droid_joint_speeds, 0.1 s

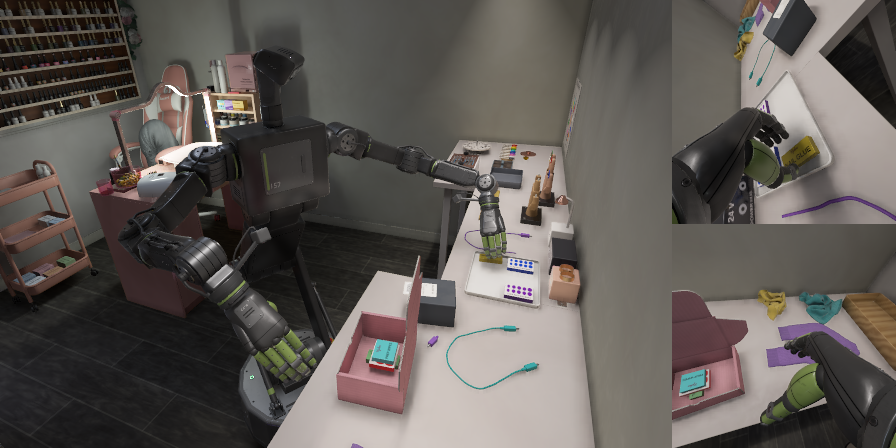R joints 74 45 -58 66 86 -66 23, 638 -260 244, -10 47 -88, 100 5 -9, 96, tips 15 -12 123, 21 106 124, 4 106 125, -13 107 122, -28 104 102. L joints -1 65 3 70 101 -61 -85, 424 561 45, 20 16 -97, -64 77 -1, 42, tips 15 -19 124, 21 -75 125, 4 -75 125, -12 -76 122, -27 -78 109. Torso joints 451. Base. Camera 1171 -463 774, -77 44 -46, 52 85 -5

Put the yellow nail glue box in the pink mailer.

[0.00, 0.01, 0.00, 0.01, 0.00, 0.00, 0.00, 0.00, 0.000, 0.000, 0.000, 0.000, 0.000, 0.000, 0.000, 0.000, 0.000, 0.000, 0.000, 0.000, 0.000, 0.000, 0.000, 0.02, -0.08, -0.03, -0.06, -0.03, 0.04, -0.07, 0.57, 0.000, 0.000, 0.000, 0.000, 0.000, 0.000, 0.000, 0.000, 0.000, 0.000, 0.000, 0.000, 0.000, 0.000, 0.000, 0.000, 0.000, 0.000, 0.00]
